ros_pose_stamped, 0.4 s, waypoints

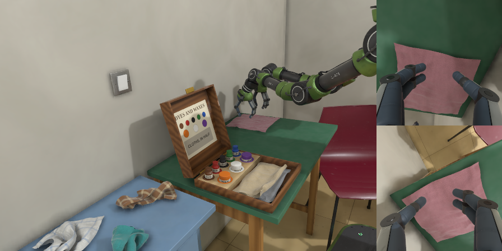R 794 -195 863, 0 1 -100, -98 21 0, 51, tips 0 -34 146, 12 34 147, -12 34 147. L 766 4 862, 0 0 -100, 96 26 0, 52, tips 0 35 145, 12 -34 147, -12 -34 146. Base. Camera -84 1207 1357, 70 -62 -34, -68 -72 -10
right_pose: {position: {x: 0.7938, y: -0.1954, z: 0.8632}, orientation: {x: -0.629, y: 0.777, z: 0.001, w: 0.003}}
right_gripper: {position: 0.0511}
right_thumb: {thumb_x: 0.0000, thumb_y: -0.0343, thumb_z: 0.1458}
right_index: {index_x: 0.0115, index_y: 0.0339, index_z: 0.1471}
right_middle: {middle_x: -0.0115, middle_y: 0.0337, middle_z: 0.1467}
left_pose: {position: {x: 0.7663, y: 0.0044, z: 0.8623}, orientation: {x: -0.607, y: -0.795, z: 0.000, w: 0.002}}
left_gripper: {position: 0.0516}
left_thumb: {thumb_x: 0.0000, thumb_y: 0.0349, thumb_z: 0.1453}
left_index: {index_x: 0.0115, index_y: -0.0338, index_z: 0.1466}
left_middle: {middle_x: -0.0115, middle_y: -0.0337, middle_z: 0.1465}
base: {forward: 0.0000, left: 0.0000, turn_left: 0.000}

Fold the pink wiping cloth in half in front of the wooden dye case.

right_pose: {position: {x: 0.7943, y: -0.1946, z: 0.8498}, orientation: {x: -0.629, y: 0.777, z: 0.005, w: -0.001}}
right_gripper: {position: 0.0518}
right_thumb: {thumb_x: 0.0000, thumb_y: -0.0346, thumb_z: 0.1458}
right_index: {index_x: 0.0115, index_y: 0.0343, index_z: 0.1471}
right_middle: {middle_x: -0.0115, middle_y: 0.0343, middle_z: 0.1468}
left_pose: {position: {x: 0.7650, y: 0.0056, z: 0.8494}, orientation: {x: -0.607, y: -0.795, z: 0.003, w: 0.006}}
left_gripper: {position: 0.0519}
left_thumb: {thumb_x: 0.0000, thumb_y: 0.0350, thumb_z: 0.1453}
left_index: {index_x: 0.0115, index_y: -0.0344, index_z: 0.1466}
left_middle: {middle_x: -0.0115, middle_y: -0.0339, middle_z: 0.1465}
base: {forward: 0.0000, left: 0.0001, turn_left: 0.000}
